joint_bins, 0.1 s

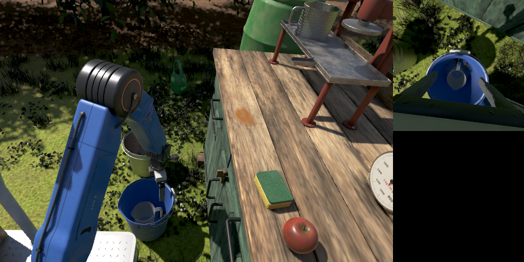R joints -67 33 125 0 22 -129, 502 462 346, 0 1 -100, 27 -96 -1, 128. Camera 572 -263 1392, 8 74 -67, 100 -3 9

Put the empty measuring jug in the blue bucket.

128 126 128 128 130 128 255
